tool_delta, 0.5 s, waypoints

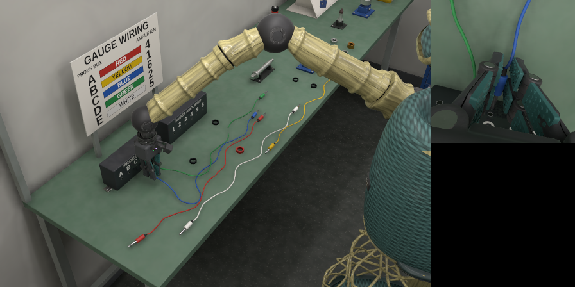R -225 1176 1211, 1 100 0, -56 1 -83, 12. Base. Camera 1226, 0 65 76, 100 0 0

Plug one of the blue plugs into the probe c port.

R489501498500500500488 B500500500
